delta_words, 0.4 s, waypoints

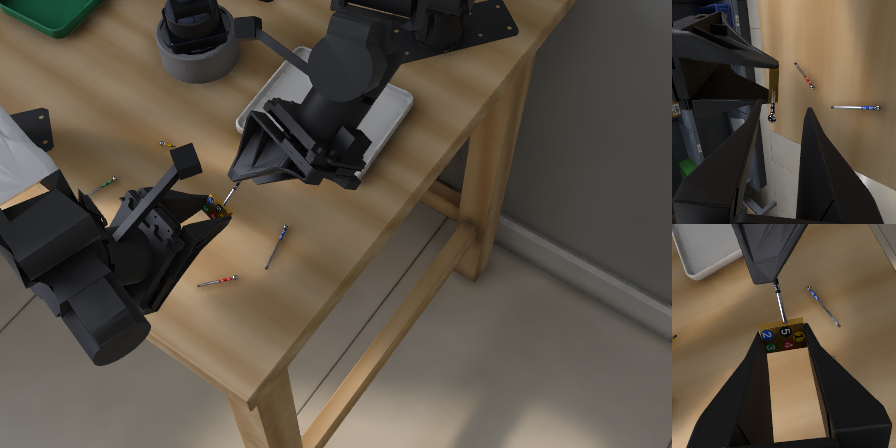R -152 785 504, 50 69 52, 67 7 -74, 30. L -113 761 536, -57 69 -45, 58 72 38, 32. Camera 1676, -3 85 53, 100 3 0

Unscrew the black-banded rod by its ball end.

R right 0 close 10 L right 2 up 6 near 4 tipnear 30 cw 35 tipright 23
